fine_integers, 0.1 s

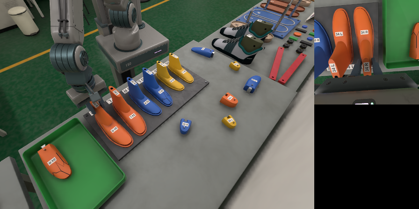R 428 -322 89, 0 -1 -100, 17 -99 1, 29. Base. Camera 830 -324 563, -49 33 -81, 57 82 -1
42782,-32210,8924,31252,2612,-28,2908,0,0,0

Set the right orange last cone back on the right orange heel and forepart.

42806,-32111,7969,31261,2617,-9,13,16,0,2
